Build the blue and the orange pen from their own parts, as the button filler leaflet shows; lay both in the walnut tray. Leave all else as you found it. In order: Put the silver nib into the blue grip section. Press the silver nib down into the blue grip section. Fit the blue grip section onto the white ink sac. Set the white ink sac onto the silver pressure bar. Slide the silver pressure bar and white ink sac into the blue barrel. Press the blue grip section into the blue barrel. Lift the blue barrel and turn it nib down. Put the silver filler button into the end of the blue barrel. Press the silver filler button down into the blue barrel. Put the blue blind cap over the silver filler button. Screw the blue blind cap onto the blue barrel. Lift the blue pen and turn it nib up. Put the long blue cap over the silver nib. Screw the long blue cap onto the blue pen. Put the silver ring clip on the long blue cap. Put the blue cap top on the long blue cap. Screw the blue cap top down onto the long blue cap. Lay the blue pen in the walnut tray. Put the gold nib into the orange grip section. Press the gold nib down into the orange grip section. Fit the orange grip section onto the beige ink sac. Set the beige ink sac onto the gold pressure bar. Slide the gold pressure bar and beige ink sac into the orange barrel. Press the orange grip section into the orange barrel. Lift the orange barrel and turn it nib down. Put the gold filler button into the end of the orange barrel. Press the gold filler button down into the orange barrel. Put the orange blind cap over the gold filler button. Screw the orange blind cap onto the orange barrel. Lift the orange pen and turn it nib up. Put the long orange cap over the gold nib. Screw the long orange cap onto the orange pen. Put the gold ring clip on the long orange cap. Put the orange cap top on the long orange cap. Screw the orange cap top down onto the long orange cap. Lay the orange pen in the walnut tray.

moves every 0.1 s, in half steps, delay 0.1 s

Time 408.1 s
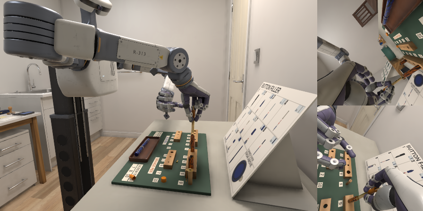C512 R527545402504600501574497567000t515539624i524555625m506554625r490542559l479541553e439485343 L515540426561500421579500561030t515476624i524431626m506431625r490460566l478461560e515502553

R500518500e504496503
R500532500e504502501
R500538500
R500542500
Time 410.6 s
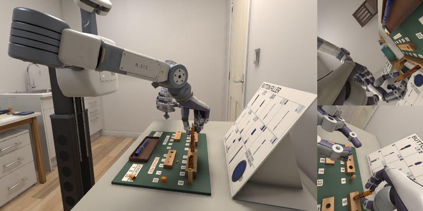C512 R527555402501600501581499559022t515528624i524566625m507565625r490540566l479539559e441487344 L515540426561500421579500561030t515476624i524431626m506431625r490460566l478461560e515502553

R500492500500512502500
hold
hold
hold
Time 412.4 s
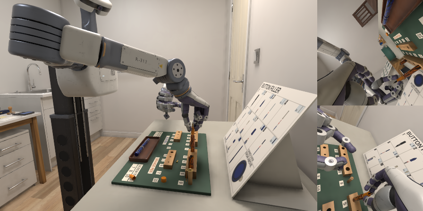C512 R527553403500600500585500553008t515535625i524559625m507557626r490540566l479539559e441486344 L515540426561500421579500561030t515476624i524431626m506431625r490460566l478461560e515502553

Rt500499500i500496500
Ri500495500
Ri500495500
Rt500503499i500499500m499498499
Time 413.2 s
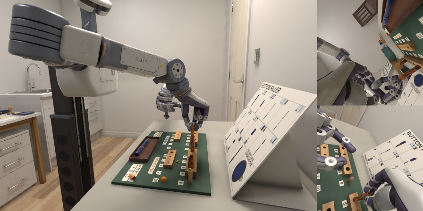C512 R527553403500600500585500553003t515537624i524555625m506555625r490540564l479539557e441486344 L515540426561500421579500561030t515476624i524431626m506431625r490460566l478461560e515502553

Rt501510497i498494498m500494498r500500497l501501497
hold
Rr500500497l500500498
Rr500500497l500500498
R500502500
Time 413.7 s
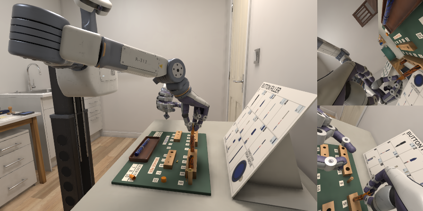C512 R527553403500600500585500553003t515536624i523554625m506555625r490540560l479540554e441486344 L515540426561500421579500561030t515476624i524431626m506431625r490460566l478461560e515502553

R500508500t500511497r500501497l500501498
R500514500
R500520500
R498528500t501513496i499494498m500494497r500501499l500501499e508502503
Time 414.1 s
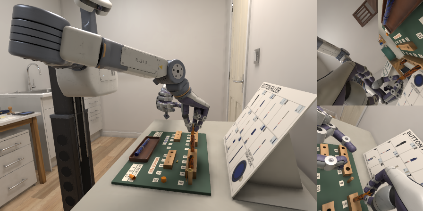C512 R527554403501600500585499553003t515536624i523554625m506555625r490541557l479541552e441487344 L515540426561500421579500561030t515476624i524431626m506431625r490460566l478461560e515502553

R498534498t501514495i499493497
R498534498t501516494i499492497m499493497r499501499
R497534495i499493497m499493497r499501499
R497534495t502516494
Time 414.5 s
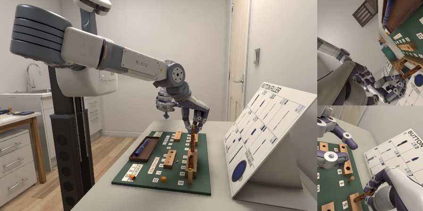C512 R527556404502600501585498553002t515537624i524553625m506554625r490542556l478542551e442487344 L514539427561500421579500561030t515476624i524431626m506431625r490460566l478461560e515502553

hold
R496526497
hold
hold
hold
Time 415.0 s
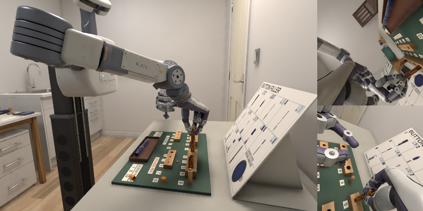C512 R527558404502600501585498553001t515537624i524552624m505553624r490542556l478542551e442487344 L514539427561500421579500561030t515476624i524431626m506431625r490460566l478461560e515502553

R496528497
R496530497
R496534497
R496536497 L504502499
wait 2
R495526495t502516495i498497499m500496499r500501500
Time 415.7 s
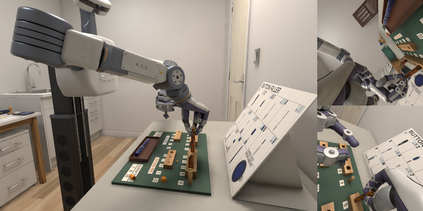C512 R527558404502600501585498553001t515536624i524551624m505552623r490542556l478542551e442488344 L514539427561500421579500561030t515476624i524431626m506431625r490460566l478461560e515502553

R495516495
R497508495t502515495i499497499
R496500497t502514496
R496500497t501513496m500495499
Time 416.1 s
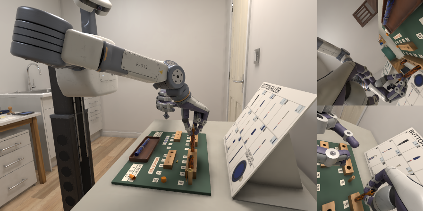C512 R527558403501600500585499553002t515537624i523553624m505554623r490543556l478542551e442488344 L515540427561500421579500561030t515476624i524431626m506431625r490460566l478461560e515502553

Rt501512496
R500502500
hold
Rt501508497i499496498m500496498
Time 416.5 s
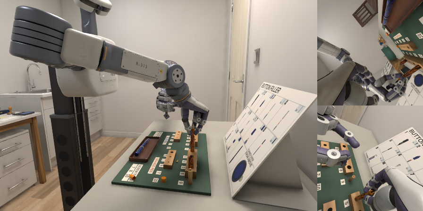C512 R527557403500600500585500553002t515537624i524553625m505554624r490543556l478542551e442487344 L515540426561500421579500561030t515476624i524431626m506431625r490460566l478461560e515502553

Rt500503499i500499499m500498499
Rt500499500i500501500m500501500
Rt500497500i500504500m500504500
Rt500496500i500505501m500506501
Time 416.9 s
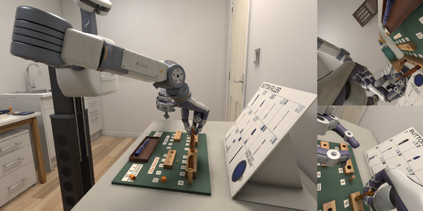C512 R527557403500600500585500553003t515536624i524554624m505554624r490543556l478542551e442487344 L515540426561500421579500561030t515476624i524431626m506431625r490460566l478461560e515502553

Rt500492500i500511500m500511501r500498503l500499504
Rt500494500m501509501r500499503l500499503
Rt500497500i500506500m501505500r500498507l501498506
Rm501501500r500500504l500500503
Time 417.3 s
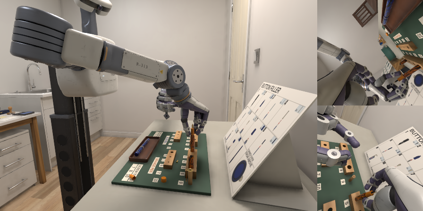C512 R527558403500600500585500553020t515529624i524563625m505564625r490542558l478541553e442487344 L515540426561500421579500561030t515476624i524431626m506431625r490460566l478461560e515502553

Rr500500504l500500503
Rr500500502l500500502
Rr500500502
R500498500i499500500
R500494500r500499501l501500501
